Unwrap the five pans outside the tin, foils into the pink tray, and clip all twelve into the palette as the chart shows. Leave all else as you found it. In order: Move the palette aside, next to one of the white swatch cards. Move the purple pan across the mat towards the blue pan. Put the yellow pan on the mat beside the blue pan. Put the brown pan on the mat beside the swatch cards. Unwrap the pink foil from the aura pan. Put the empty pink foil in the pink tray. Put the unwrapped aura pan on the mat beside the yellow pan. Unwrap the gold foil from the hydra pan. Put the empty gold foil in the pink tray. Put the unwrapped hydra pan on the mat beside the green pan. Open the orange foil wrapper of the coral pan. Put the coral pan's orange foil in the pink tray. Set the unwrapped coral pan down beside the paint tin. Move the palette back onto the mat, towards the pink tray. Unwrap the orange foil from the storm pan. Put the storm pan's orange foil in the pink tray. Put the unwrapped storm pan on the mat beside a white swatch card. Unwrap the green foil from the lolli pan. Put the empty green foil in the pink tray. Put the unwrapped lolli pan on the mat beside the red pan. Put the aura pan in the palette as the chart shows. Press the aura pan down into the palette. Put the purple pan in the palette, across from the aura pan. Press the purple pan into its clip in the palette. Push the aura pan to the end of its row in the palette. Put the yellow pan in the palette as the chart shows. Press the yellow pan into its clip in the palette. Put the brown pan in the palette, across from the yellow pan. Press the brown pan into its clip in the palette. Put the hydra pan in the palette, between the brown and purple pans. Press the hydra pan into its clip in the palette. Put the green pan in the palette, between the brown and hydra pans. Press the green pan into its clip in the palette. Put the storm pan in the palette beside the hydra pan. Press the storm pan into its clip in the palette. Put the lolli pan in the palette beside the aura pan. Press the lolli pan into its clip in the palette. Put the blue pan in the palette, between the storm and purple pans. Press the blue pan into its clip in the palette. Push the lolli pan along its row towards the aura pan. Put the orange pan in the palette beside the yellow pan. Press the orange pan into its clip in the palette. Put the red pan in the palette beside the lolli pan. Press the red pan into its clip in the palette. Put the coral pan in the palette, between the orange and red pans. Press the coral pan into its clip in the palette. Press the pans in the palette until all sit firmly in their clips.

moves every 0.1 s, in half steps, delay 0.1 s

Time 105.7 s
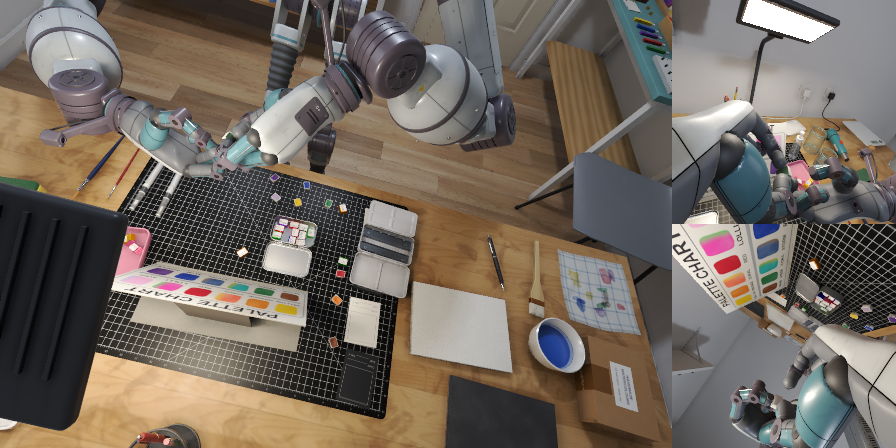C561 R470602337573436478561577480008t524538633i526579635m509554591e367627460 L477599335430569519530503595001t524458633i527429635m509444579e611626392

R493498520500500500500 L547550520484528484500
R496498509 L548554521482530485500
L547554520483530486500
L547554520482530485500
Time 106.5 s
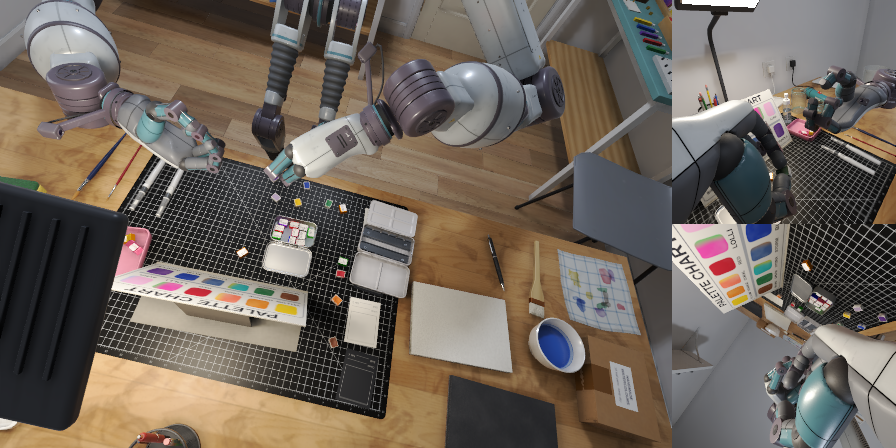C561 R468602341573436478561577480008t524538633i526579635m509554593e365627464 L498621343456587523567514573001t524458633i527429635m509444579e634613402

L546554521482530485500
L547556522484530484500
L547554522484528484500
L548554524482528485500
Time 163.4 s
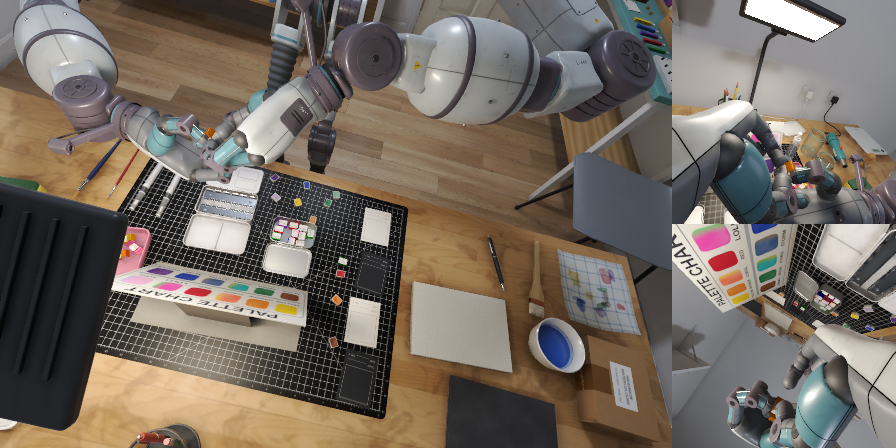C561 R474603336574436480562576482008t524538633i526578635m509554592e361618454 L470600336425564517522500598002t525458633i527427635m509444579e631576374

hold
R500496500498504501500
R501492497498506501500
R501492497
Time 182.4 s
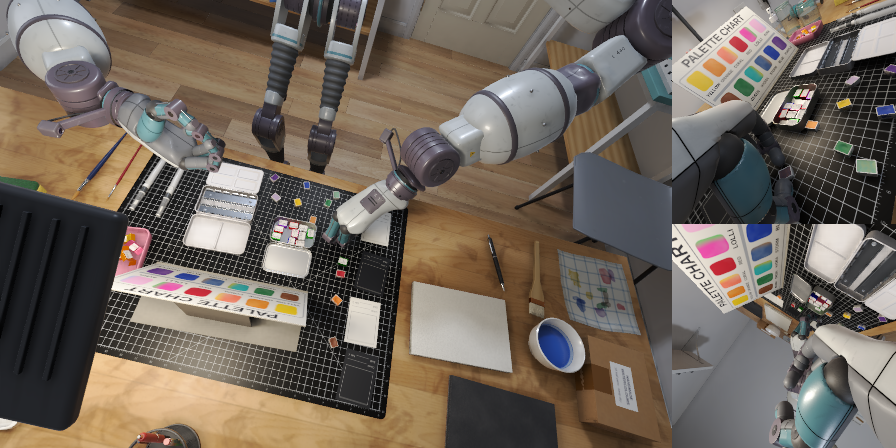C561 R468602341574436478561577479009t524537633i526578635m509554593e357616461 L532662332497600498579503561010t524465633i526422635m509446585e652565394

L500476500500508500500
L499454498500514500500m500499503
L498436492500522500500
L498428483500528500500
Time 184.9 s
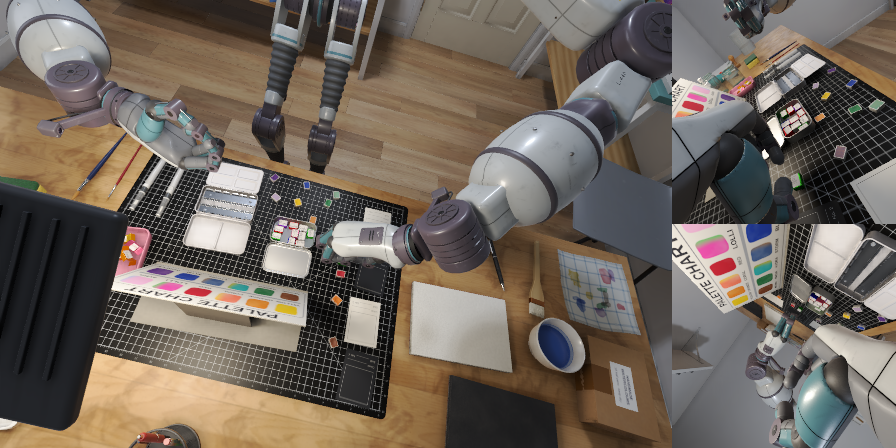C561 R468602341574436478561577479009t524537633i526578635m509554593e357616461 L529654314496600501598504482009t524463633i526421635m509445593e636566376

L504534503
L500516500
hold
hold
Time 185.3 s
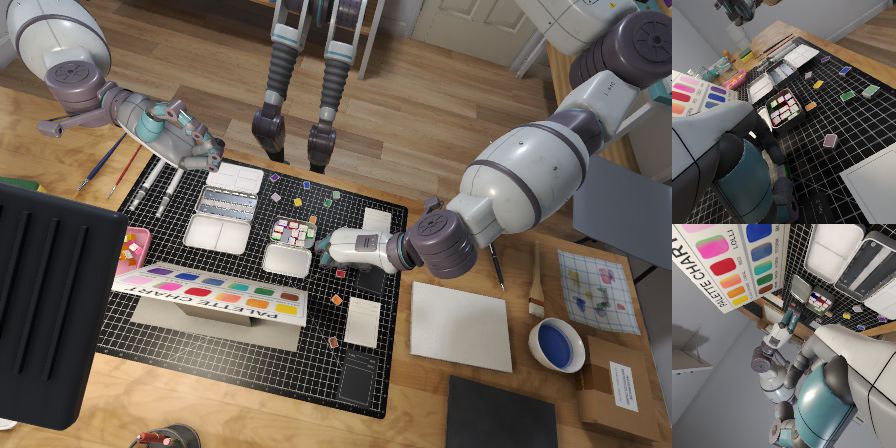C561 R468602341574436478561577479009t524537633i526578635m509554593e357616461 L529662315497600502598504482009t524463633i526421635m509445593e635569375

hold
Lt500497500i500503500
Lt500496500i500505500
Lt500496500
Lt500497500i501505500
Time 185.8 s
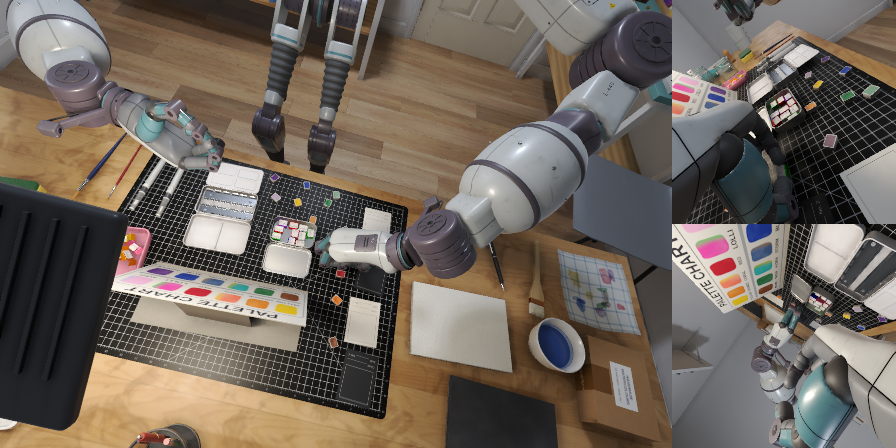C561 R468602341574436478561577479009t524537633i526578635m509554593e357616461 L529662315497600502598504482006t524461633i526424635m509445593e635569375

Lt500500499i500501499
Lt500498499i500503498m500500497
Lt501496498i501504497m500501496
hold
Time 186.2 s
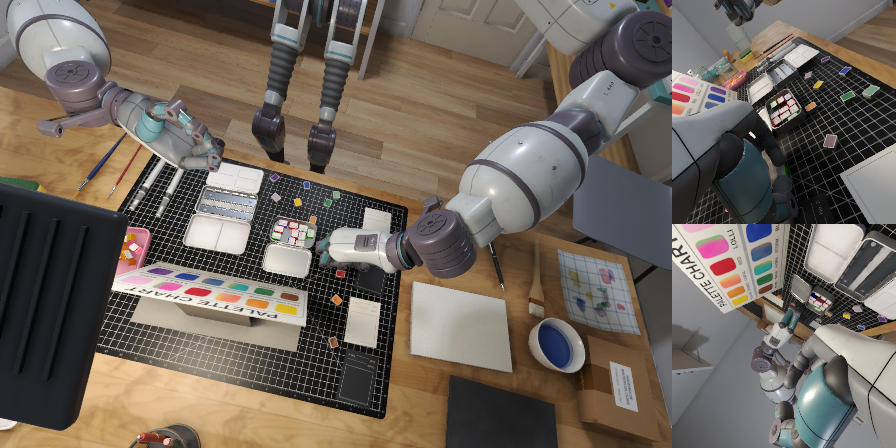C561 R468602341574436478561577479009t524537633i526578635m509554593e357616461 L529662315497600502598504482004t524460633i527425635m509445591e635568375

L500490500500502500500t500495498i501506498m500500496
L500472500500506500500m500500496
L505458509500510500500m500500496
L514456529500518500500m500500496
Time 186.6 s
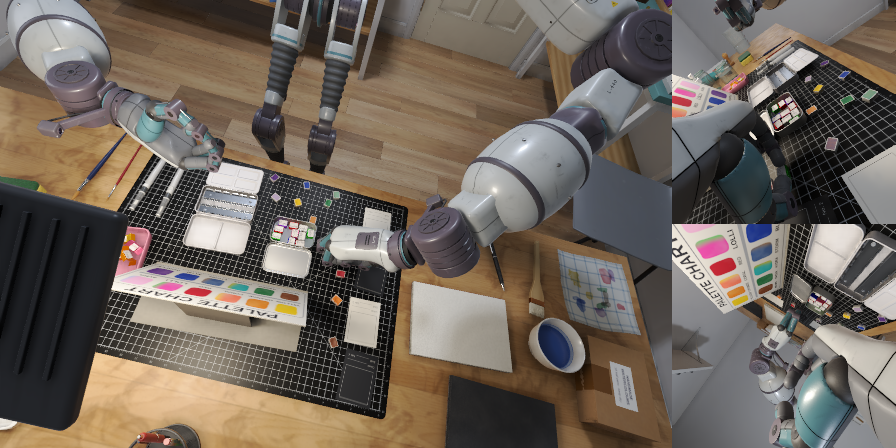C561 R468602341574436478561577479009t524537633i526578635m509554593e357616461 L529658315496600501598504479004t524460633i527426636m509446586e635568375

L522478545500522500500
L523512546500522500500m500500496e514498513
L517536534502518499500
L507540517502512499500m500499497
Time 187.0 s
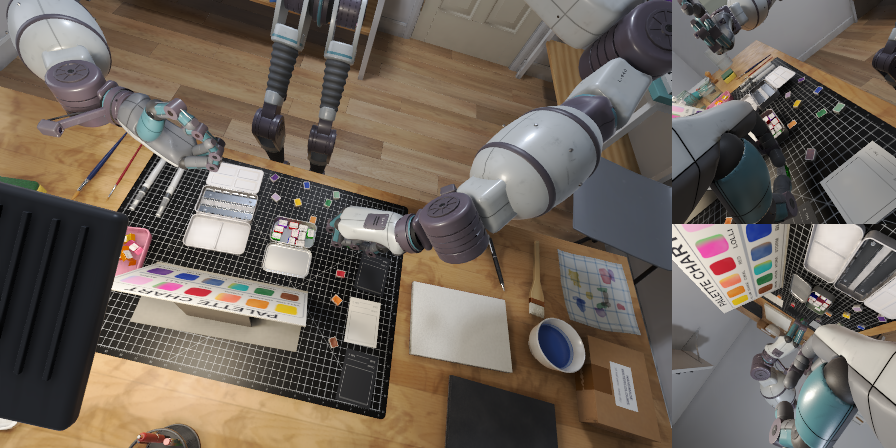C561 R468602341574436478561577479009t524537633i526578635m509554593e357616461 L534656323497600501594504465004t524460633i527426636m509446581e639566378

L502530504502506499500
hold
hold
hold
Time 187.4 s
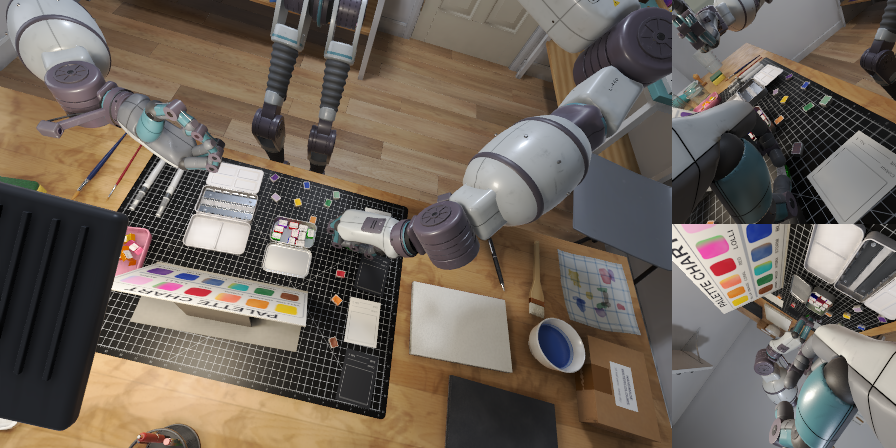C561 R468602341574436478561577479009t524537633i526578635m509554593e357616461 L534661324497600502592504461004t524460633i527426636m509445579e638568378

Lt500497499i500503499
Lt499500500i500501500
Lt500501500i500499500
hold
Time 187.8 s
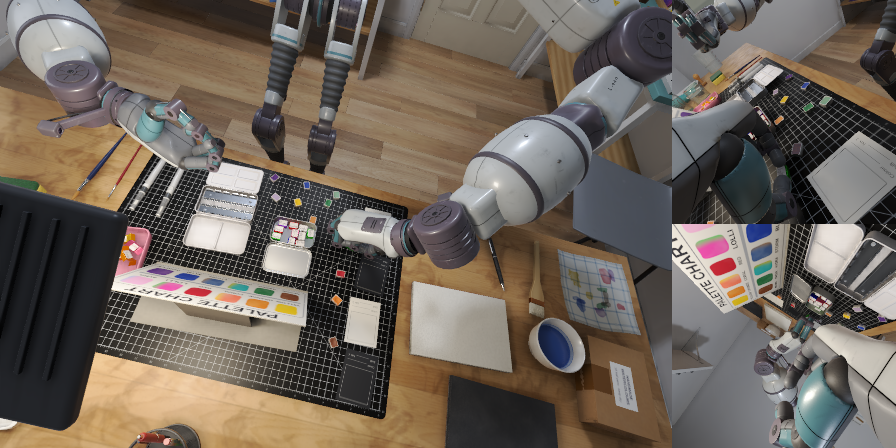C561 R468602341574436478561577479009t524537633i526578635m509554593e357616461 L534661324497600502592504462004t524460633i527426636m509445579e638568378

Lt501502500i500498500
Lt500504500i499495500m500501505
Lm500500507
Lt500502500m500500507
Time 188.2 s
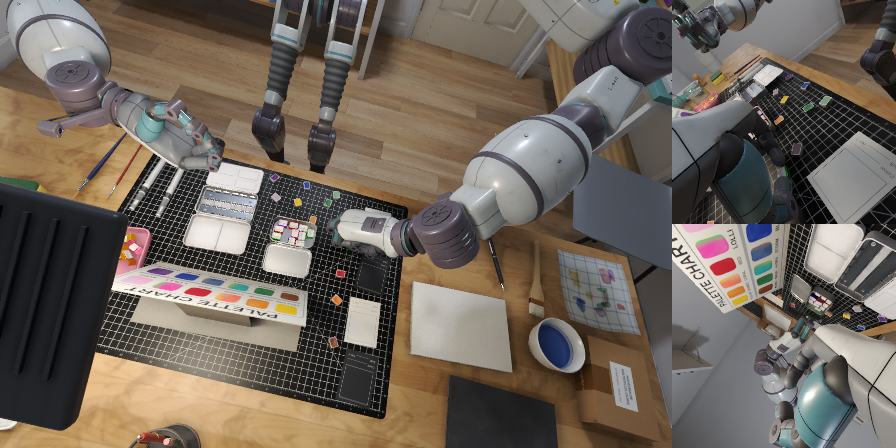C561 R468602341574436478561577479009t524537633i526578635m509554593e357616461 L534661324497600502592503462009t524463633i526422636m509446582e638568378

Lm499500508
Lm499500506
L500490500500498500500i500500499m500500505
L500470500500492500500
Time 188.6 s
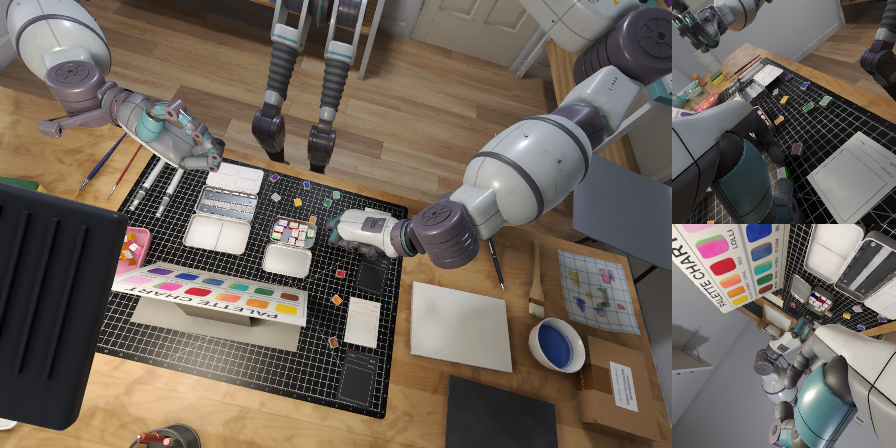C561 R468602341574436478561577479009t524537633i526578635m509554593e357616461 L534661324497600502592503462011t524464633i526420636m508446591e638568378

L500452500498482501500
L500440500498474501500e529466523
L500438500500468500500
L502438499500464500500
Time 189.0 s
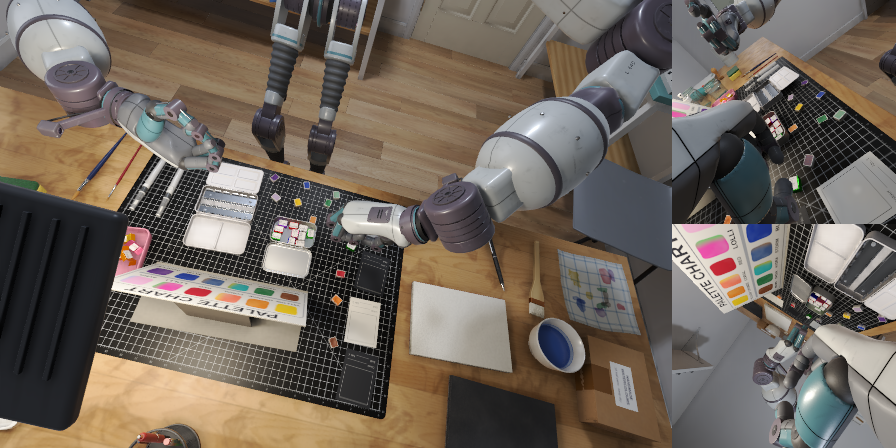C561 R468602341574436478561577479009t524537633i526578635m509554593e357616461 L534651324497600501597503475011t524464633i526420635m509445593e642564381

L503442501501462502500
L504440498501462502500
L502440499500462500500
L503440501500462500500
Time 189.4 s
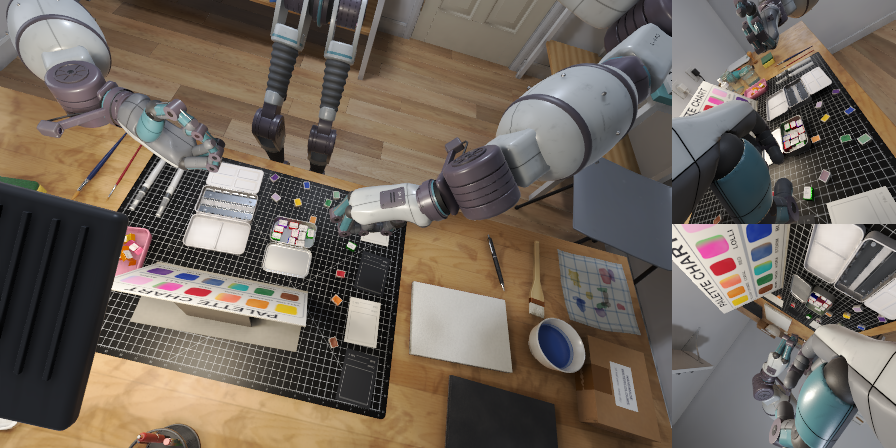C561 R468602341574436478561577479009t524537633i526578635m509554593e357616461 L535638324497600501600503502011t524464633i526420635m509445593e648558387

L503440501498460501500e526468531
L502440499498460501500e522468527
L502444499500462500500
L502454499501462502500
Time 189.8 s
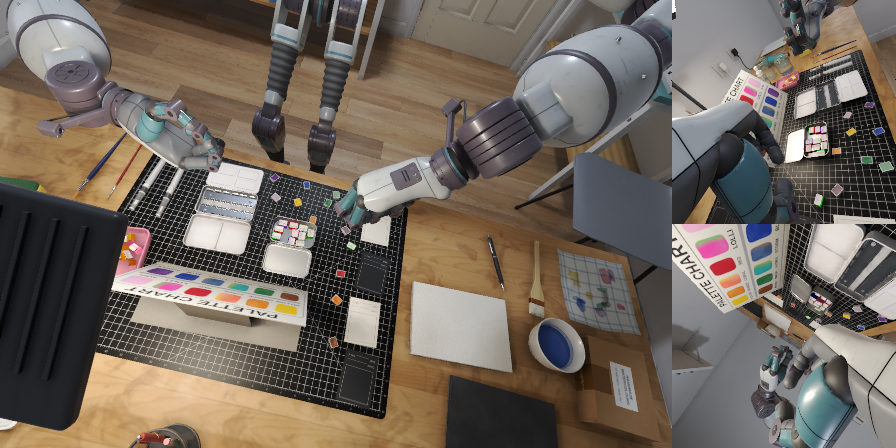C561 R468602341574436478561577479009t524537633i526578635m509554593e357616461 L535626324497600499595503530011t524464633i526420635m509445593e653552393

L503480501500462500500
L503510501500462500500
L503538501500462500500
L503554501500460500500
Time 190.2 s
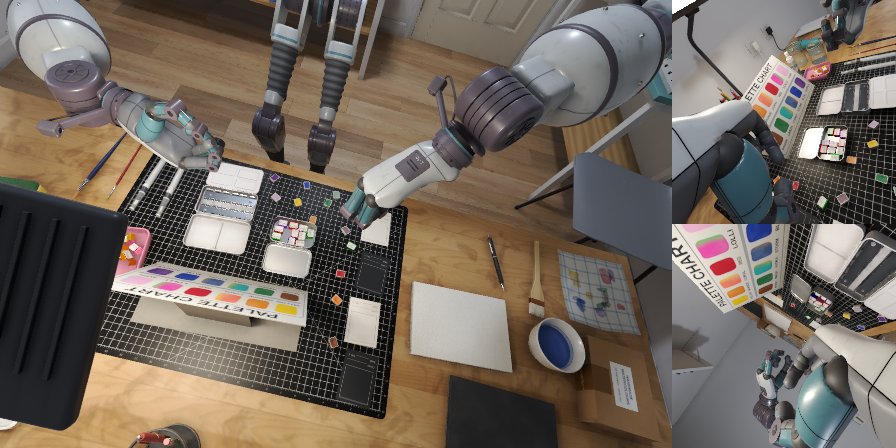C561 R468602341574436478561577479009t524537633i526578635m509554593e357616461 L536624324497600499584503555011t524464633i526420635m509445593e655550396

L503558501498460501500
L503560501497462499500
L503562501499462498500
L503562501499462498500e487524484
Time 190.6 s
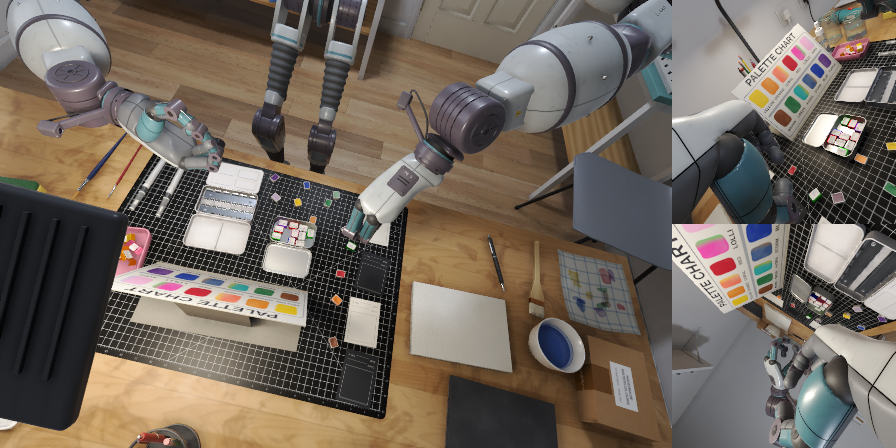C561 R468602341574436478561577479009t524537633i526578635m509554593e357616461 L536635324498600498565503576011t524464633i526420635m509445593e655554397

L503556501499464498500
L503548501499470498500
L503540501499476498500
L503530501499482498500
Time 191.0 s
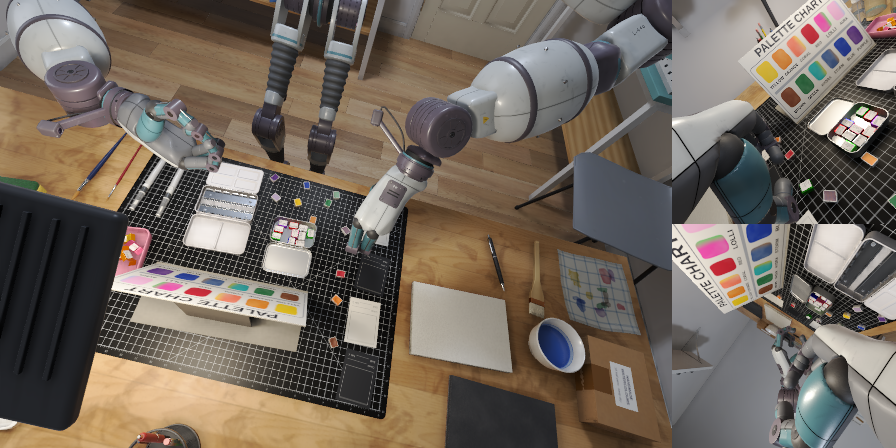C561 R468602341574436478561577479009t524537633i526578635m509554593e357616461 L537646324498600498545503589011t524464633i526420635m509445593e653559394

L500518500500488500500
L498508501
hold
hold
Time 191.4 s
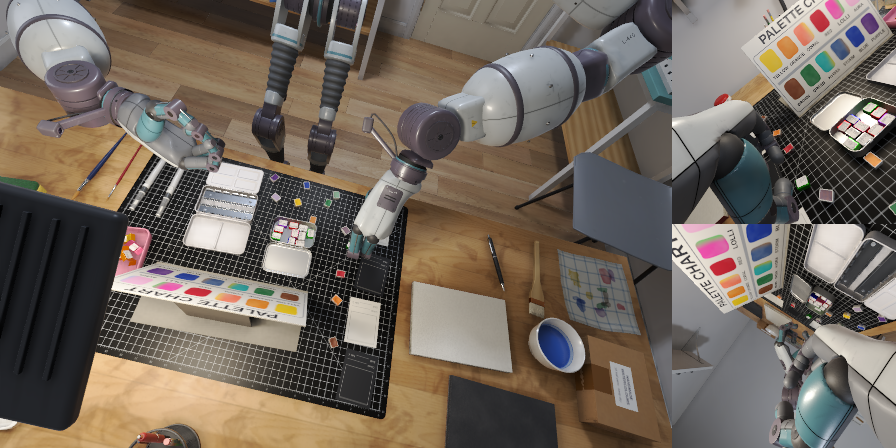C561 R468602341574436478561577479009t524537633i526578635m509554593e357616461 L537649324498600498539503592011t524464633i526420635m509445593e651562392

hold
L498518501
L494536501497500499500
L491552500497498499500
L493554499e485520485
